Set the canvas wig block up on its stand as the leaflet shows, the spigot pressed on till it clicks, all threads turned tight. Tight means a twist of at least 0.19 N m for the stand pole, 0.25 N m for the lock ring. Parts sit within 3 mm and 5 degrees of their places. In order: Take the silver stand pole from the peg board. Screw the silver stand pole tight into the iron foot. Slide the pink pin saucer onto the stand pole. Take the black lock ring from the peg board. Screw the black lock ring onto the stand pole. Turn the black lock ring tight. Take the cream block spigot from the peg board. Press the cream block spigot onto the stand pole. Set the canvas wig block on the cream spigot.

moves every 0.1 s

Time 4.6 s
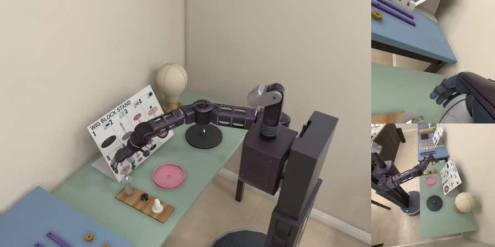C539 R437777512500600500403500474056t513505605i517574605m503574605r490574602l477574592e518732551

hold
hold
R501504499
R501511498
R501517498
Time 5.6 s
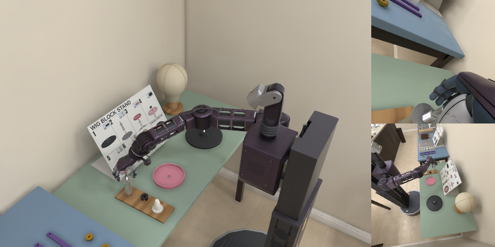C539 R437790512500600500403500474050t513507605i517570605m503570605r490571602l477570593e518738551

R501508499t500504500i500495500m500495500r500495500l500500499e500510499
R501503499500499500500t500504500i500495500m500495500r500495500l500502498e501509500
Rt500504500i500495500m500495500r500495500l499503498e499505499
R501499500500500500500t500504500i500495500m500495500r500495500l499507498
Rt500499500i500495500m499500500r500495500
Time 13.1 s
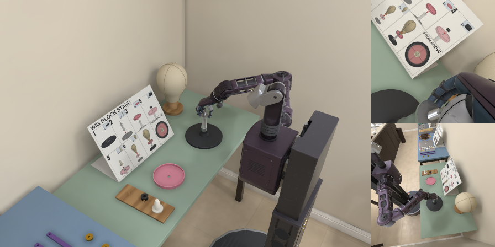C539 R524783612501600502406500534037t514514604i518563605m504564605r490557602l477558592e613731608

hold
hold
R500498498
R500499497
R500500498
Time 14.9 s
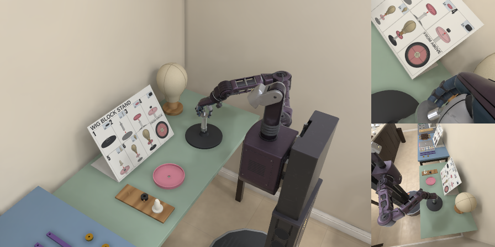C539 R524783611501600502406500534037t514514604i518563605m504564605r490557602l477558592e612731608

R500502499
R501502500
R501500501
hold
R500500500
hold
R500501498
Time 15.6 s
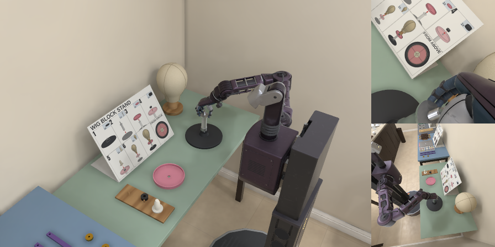C539 R524783612501600502406500534037t514514604i518563605m504564605r490557602l477558592e612731608

hold
R500501499t500529492l500499500
R500500501
R501500502
R502500501
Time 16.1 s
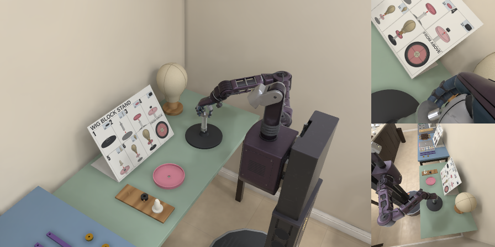C539 R524783612501600502406500534037t513514604i518563605m504564605r490557602l477558592e613731608

R502498499
hold
R500499498
R500498497t503530491
hold
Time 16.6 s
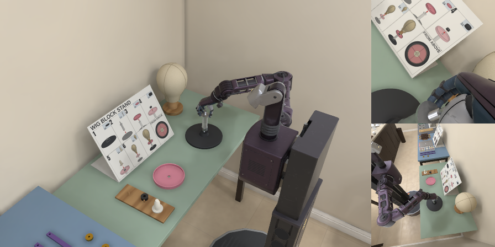C539 R525783612501600502406501534037t512514605i518563605m504564605r490557602l477557592e613731608

R499499498
R499500499
R500501499
R500502499
hold
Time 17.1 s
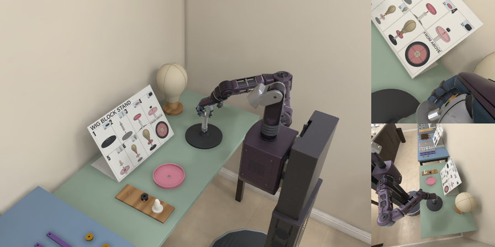C539 R525783612501600502406500534037t512514605i518563605m504564605r490557602l477557592e613731608

R500502499
R501501500
R500500498
hold
R499499498t504530491
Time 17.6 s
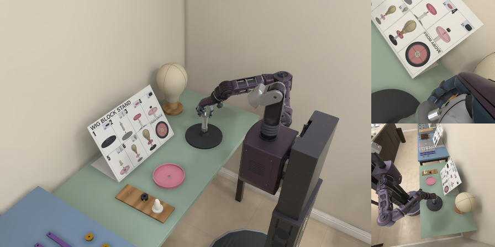C539 R525783611501600502406500534037t512514605i518563605m504564605r490557602l477557592e613731608

R499498498
R498499498
R498498498
R498497498
R498498499
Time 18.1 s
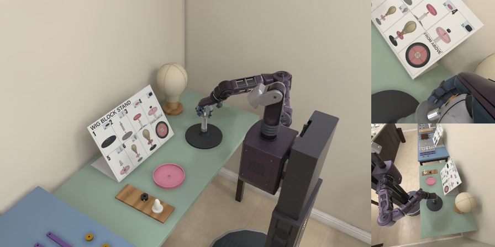C539 R524782611501600502406501534037t514514605i518563605m504564605r490557602l477557592e613731608

R499500499
R500502499
R500502499
R500502499
R501502499
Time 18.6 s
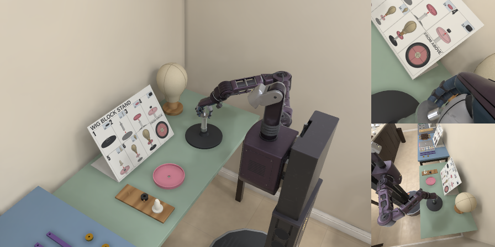C539 R524783611501600502406500534037t514514605i518563605m504564605r490557602l477557592e612731608

R501501500
R500500500
R499500501
R498499500
R498498500
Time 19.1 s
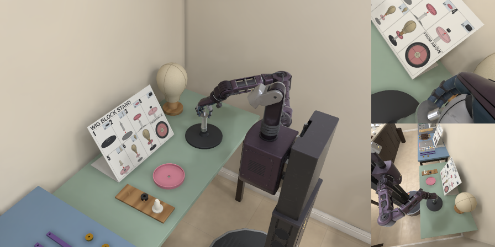C539 R524783611501600502406501534037t514514605i518563605m504564605r490557602l477557592e612731608

R499499500
R499498501
R500497501
R500498500
R500500499
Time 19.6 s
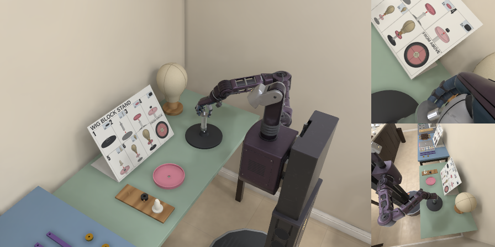C539 R524782612501600502406500534037t514514605i518563605m504564605r490557602l477557592e612731608

R500502499
R500502499
R500502499
R500502498
R501501498
R501500500
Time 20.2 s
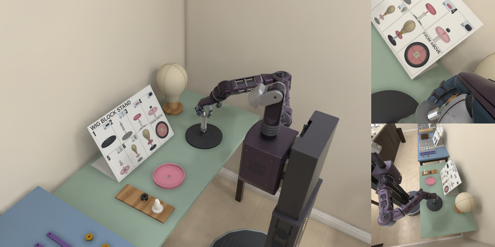C539 R524783612501600502406500534037t514514605i518563605m504564605r490557602l477557592e612731608

R501500501
R501499500
R502498499
R501499499
R500498499
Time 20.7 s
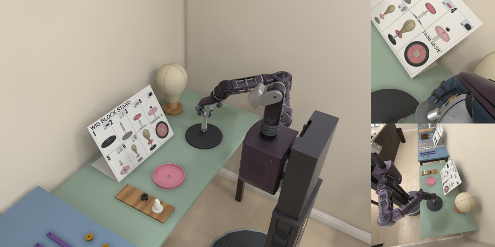C539 R525783612501600502406501534037t514514605i518563605m504564605r490557602l477557592e613731608

R500497499
R501498499
R501500499
R500501499
R499502499
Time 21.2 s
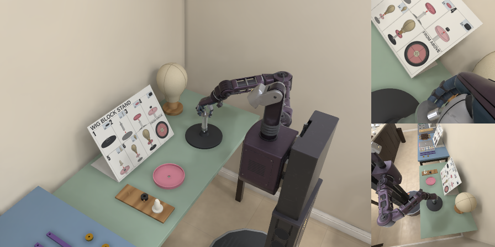C539 R525783612501600502406500534037t514514605i518563605m504564605r490557602l477557592e613731608

R500502499t501529491
R500502499
hold
R501500499
hold
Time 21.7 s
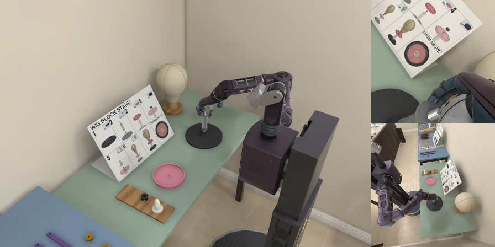C539 R525783612501600502406500534037t513514604i518563605m504564605r490557602l477557592e613731608

R501500498
R501499497
hold
R500499498
R499498498
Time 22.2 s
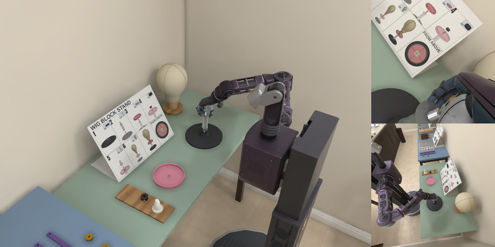C539 R525783612501600502406500534037t513514604i518563605m504564605r490557602l477557592e614731608

R499498497
R500499498
R500501498
R500502499
R500502499
hold
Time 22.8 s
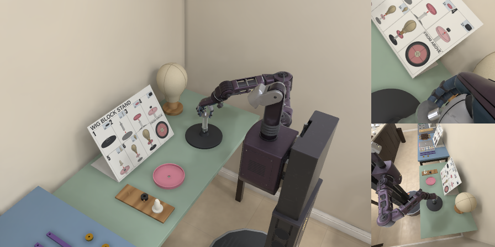C539 R525783611501600502406500534037t513514604i518563605m504564605r490557602l477557592e614731608

R500501499
R499500498
hold
R500499499
R499498498
hold
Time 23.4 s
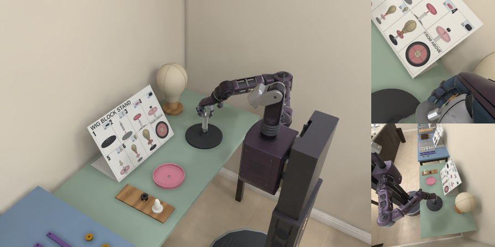C539 R525783611501600502406501534037t513514604i518563605m504564605r490557602l477557592e613731608

R498498498
R498498498
hold
R499500499
R500501499
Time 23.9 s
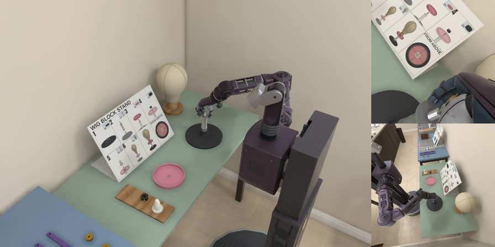C539 R524782611501600502406500534037t513514604i518563605m504564605r490557602l477557592e613731608

R500502499
R500502499
R500502499
R501501499
R500500500
hold
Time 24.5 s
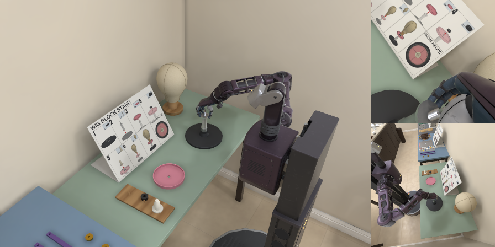C539 R524783611501600502406500534037t513514604i518563605m504564605r490557602l477557592e613731608

R498499500
R498498500
hold
hold
R498497499
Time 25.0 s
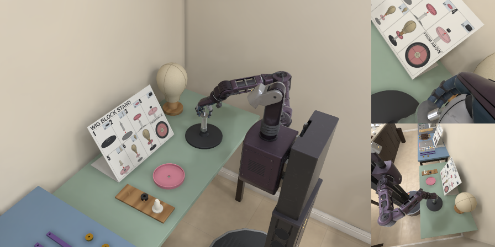C539 R524783611501600502406501534037t513514604i518563605m504564605r490557602l477557592e612731608

R498498499
R499499500
R500501500t503529491m500488496
R500501499
R500502498
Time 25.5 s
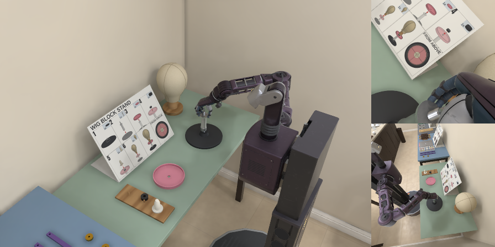C539 R523783612501600502406500534036t514514604i518563605m503564605r490557602l477557592e612731608

R500502498
hold
R501501500
R502500501
R501499501
R500499501
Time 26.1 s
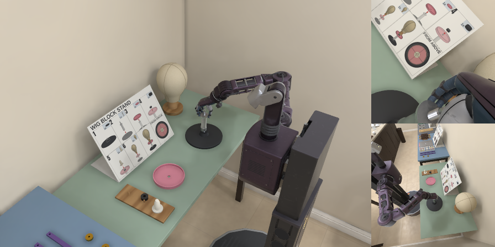C539 R524783612501600502406500534036t514514604i518563605m503563605r490557602l477557592e612731608

R500498501
R500499500t500529492m501489497
R499500498
hold
R500501498
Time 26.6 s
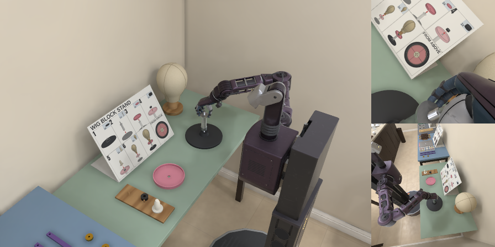C539 R524783612501600502406500534037t513514605i518563605m503564605r490557602l477557592e612731608

R500501499
hold
R500501500
R501499501
hold
R501499499
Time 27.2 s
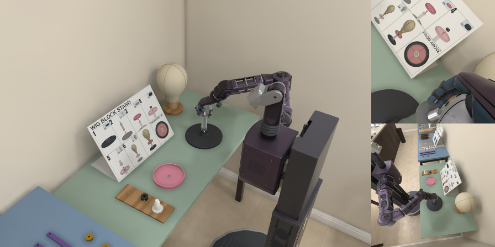C539 R524783612501600502406500534037t513514605i518563605m503564605r490557602l477557592e612731608

R501498499
R502498499
R501500499
R499501499
R499501499
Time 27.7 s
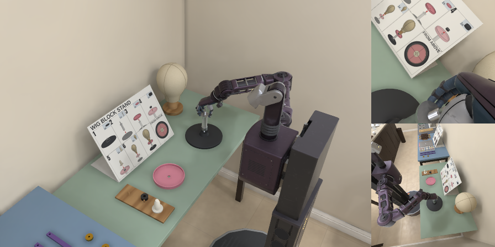C539 R525783612501600502406500534037t513514605i518563605m503564605r490557602l477557592e613731608

R499502499
hold
R501500499
R502499499
hold
R500499499t503529491
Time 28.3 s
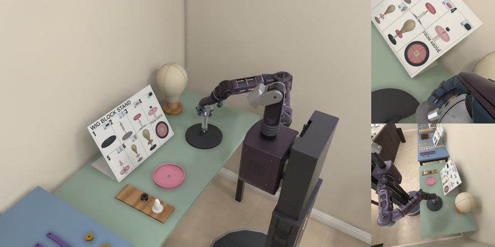C539 R525783612501600502406500534037t513514605i518563605m503564605r490557602l477557592e613731608

R500498498
R500499497
R500500498
R500501499
R500502499
hold
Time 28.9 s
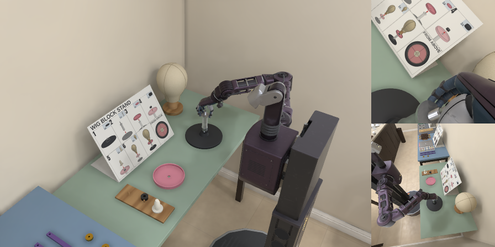C539 R525783612501600502406500534036t514514604i518563605m503564605r490557602l477557592e613732608

R500501500
hold
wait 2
R499500499
R499499499
R498498499
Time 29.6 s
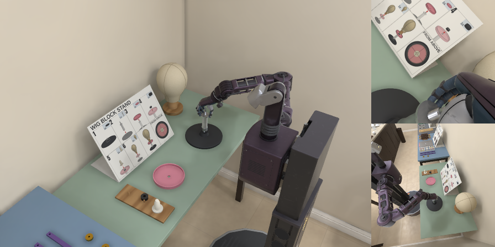C539 R525783612501600502406501534037t514514604i518563605m503564605r490557602l477557592e613732608

R498499499
R498499499
hold
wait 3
R499499498
Rt501529492
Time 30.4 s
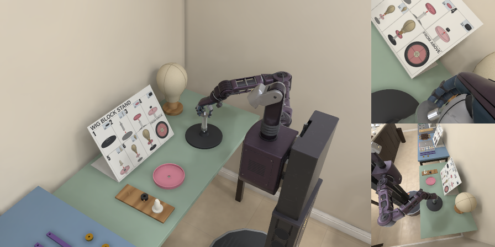C539 R524783612501600502406501534037t514514604i518563605m503564605r490557602l477557592e613731608

hold
hold
hold
R500498499
R500497499499500501500
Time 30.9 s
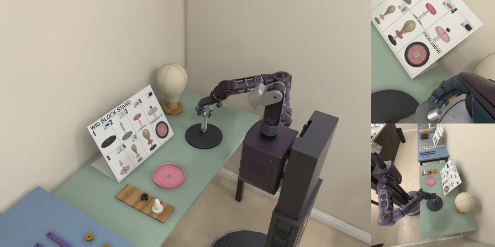C539 R524783612501600502406501534037t513514605i518563605m503564605r490557602l477557592e613731608

hold
R501499499499500501500
hold
R500499499
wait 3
R501499499
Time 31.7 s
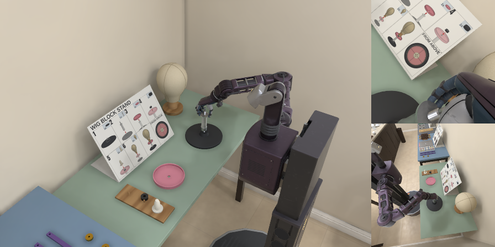C539 R524782612500600500406500534037t513514605i518563605m503564605r490557602l477557592e613731608

hold
hold
R500500499
R500501499
R500502499
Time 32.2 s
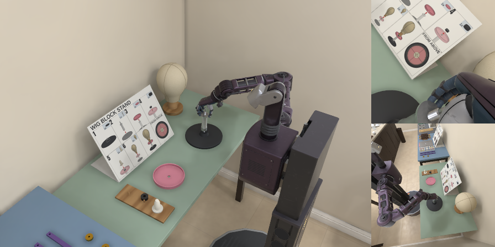C539 R524783612500600500406500534037t513514605i518563605m503564605r490557602l477557592e614732608

R500503498
R500504498
R500504499
R500503499
hold
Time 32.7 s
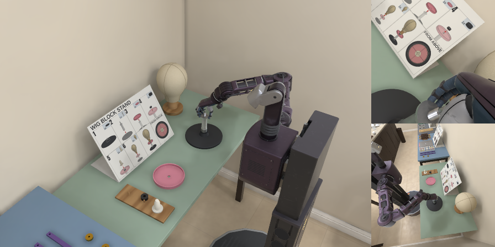C539 R524785612500600500406500534037t513514605i518563605m503564605r490557602l477557592e613732608

hold
Rt501522494i499487497m500491497
R499501500t500508499i500495499m500497499
R493503503t500499500i500501500m500501500r500501500l500501500
R485505506t500497500i500503500m500503500r500504500l500504500
R480505500t500497499i500507500m500506500r500506500l500506500
R477503492500500500500t499493499i500513500m500513500r500518500l500516500
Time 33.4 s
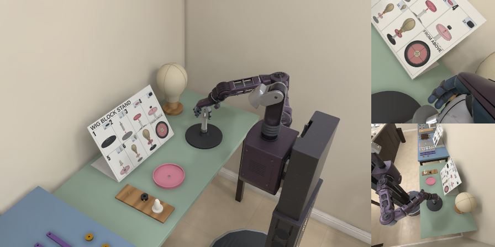C539 R522786613500600500406500534050t513503604i518565605m503565605r490559602l477560592e609732609

R474500494t500499500i500510500m500509500
R473500504t498502500
R480500516t495506500l501503499
R491500523t492508500l500503499
R505501524t489507500
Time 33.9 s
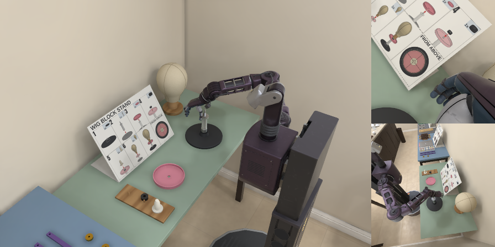C539 R511786615500600500406500534059t523504604i518576605m503575605r490576602l477575591e599732610

R516501520
R524502508t486495500
R526502496t490489500
R519501483t495487500
R508500476t501489499
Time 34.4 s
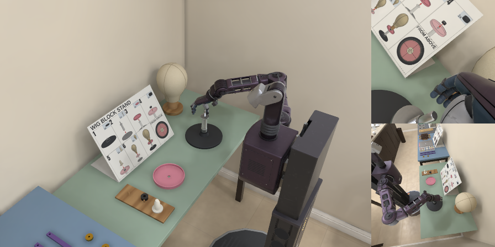C539 R520786618500600500406500534057t503506604i518576605m503575605r490576602l477577591e608733609

R495500476t505492500
R485500481t508497500
R477499491t511501501
R474499502t511507502
R478500515t504511502
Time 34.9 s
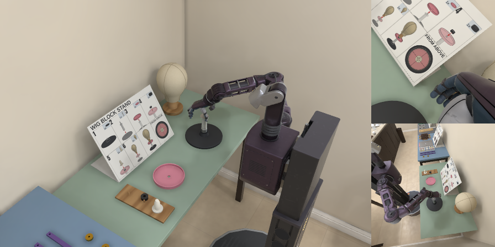C539 R514786611500600500406500534070t518493603i518576605m503575605r490576602l477577591e602733610

R489500523t497512501
R504500525t494511501
R516501521
R523502509t489498500
R525503497t487490500
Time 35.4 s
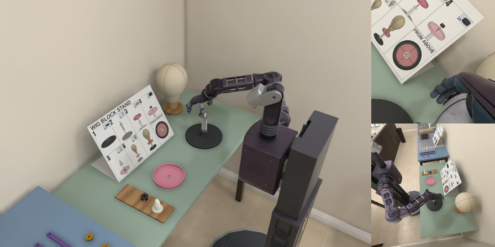C539 R514786620500600500406500534046t521517604i518576605m503575605r490576602l477577591e604733610

R521503484t489483500
R512503475t496478500
R496501474t504481500
R484500479t509489500
R477500490t511497501
